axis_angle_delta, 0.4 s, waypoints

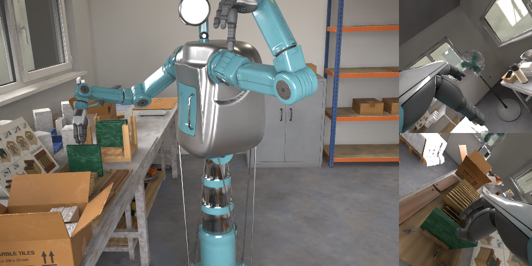R 512 -289 182, 0 0 -100, 44 90 0, 24, tips 15 28 124, 24 66 126, 7 67 125. L 215 564 631, 40 32 -86, -57 -64 -51, 96, tips 15 12 123, 21 -106 124, 4 -106 125. Base. Camera 630 1431 666, -35 -90 -27, -93 37 -3

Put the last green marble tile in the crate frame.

right position: 0.0 0.0 -3.2; rotation: -0.19 0.95 0.24 0.1; gripper: 1.9; thumb: 0.0 0.3 0.1; index: 0.0 -0.3 0.0; middle: 0.0 -0.3 0.1
left position: 0.0 0.0 0.0; rotation: 0.54 0.08 -0.84 0.7; thumb: 0.0 0.0 0.0
base: 0.0 0.0 0.0
